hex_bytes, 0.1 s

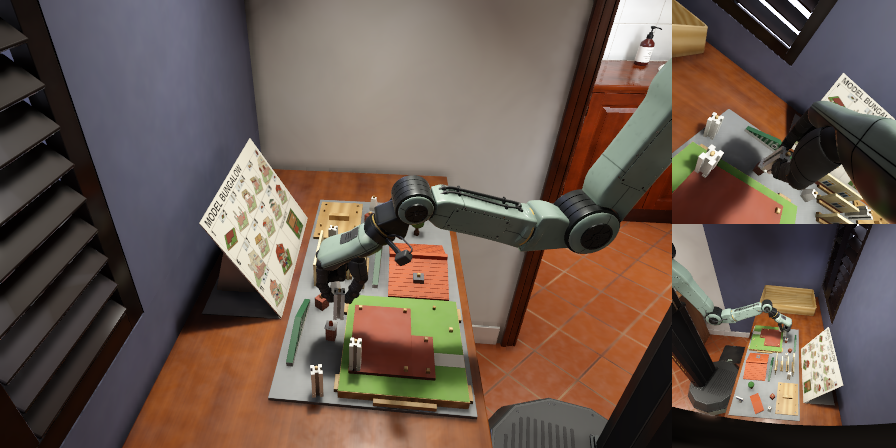R -3 667 710, -5 100 0, -99 -5 10, 6, tips 19 37 148, 21 71 150, 8 53 77, -13 51 68. Base. Camera 809, -1 57 82, 100 1 0

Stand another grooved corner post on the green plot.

72677182C800800800FFF800800800800800800800800800800800800800800800
